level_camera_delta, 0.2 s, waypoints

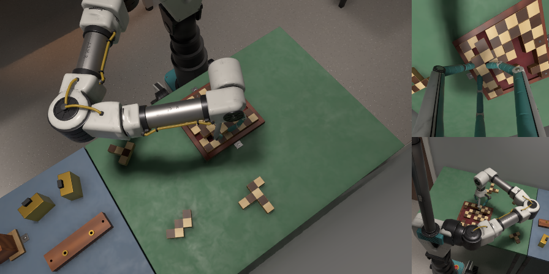R -4 899 403, -4 100 0, 39 1 92, 30, tips 0 -22 199, 19 11 200, -18 8 199. Base. Camera 961, -6 92 39, 100 7 0

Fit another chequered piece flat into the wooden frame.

R480506497500505501485t500504499i482490494m510503498 B500500500
